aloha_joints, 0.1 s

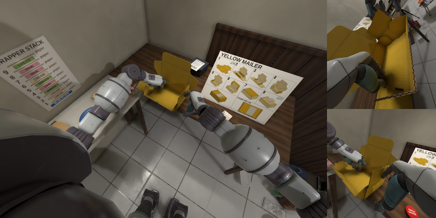R joints 38 36 -61 119 3 -56 71, 570 44 893, 21 38 -90, 95 15 28, 54, tips 21 9 153, 29 117 155, 8 50 80. L joints 25 29 -10 90 66 -60 -77, 707 270 826, 44 -2 -90, -29 94 -16, 0, tips 21 -50 151, 34 -64 154, 6 -70 153. Torso joints 554. Base. Camera 112 21 1521, 51 18 -84, 34 -94 0
[0.433, 0.514, -0.174, 1.575, 1.153, -1.047, -1.344, 0.00, 0.021, -0.050, 0.151, 0.034, -0.064, 0.154, 0.006, -0.070, 0.153, 0.662, 0.626, -1.064, 2.077, 0.056, -0.971, 1.234, 0.46, 0.021, 0.009, 0.153, 0.029, 0.117, 0.155, 0.008, 0.050, 0.080, 0.554, 0.000, 0.000, 0.000]

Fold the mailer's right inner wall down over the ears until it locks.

[0.437, 0.508, -0.184, 1.552, 1.147, -1.044, -1.359, 0.00, 0.025, -0.079, 0.138, 0.028, -0.044, 0.144, 0.006, -0.061, 0.150, 0.574, 0.513, -1.064, 2.109, -0.202, -1.163, 1.340, 0.46, 0.021, 0.009, 0.153, 0.030, 0.117, 0.155, 0.008, 0.049, 0.080, 0.553, 0.000, 0.000, 0.000]
